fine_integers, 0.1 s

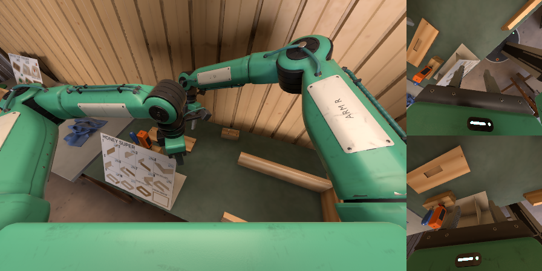R 614 82 1087, -22 13 -97, -51 -86 0, 68. L 375 79 1187, 0 0 -100, -98 -22 0, 48. Base. Head 0 50. Camera 136 2 1573, 64 0 -77, 0 -100 0
61422,8219,108727,-29403,8128,3773,6777,37516,7949,118733,-24474,19641,34,4785,0,0,0,-14,8729

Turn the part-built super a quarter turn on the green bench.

61331,8285,108764,-29400,8121,3766,6777,37442,7989,118758,-24474,19637,18,4785,-2448,-5277,-879,-20,8729
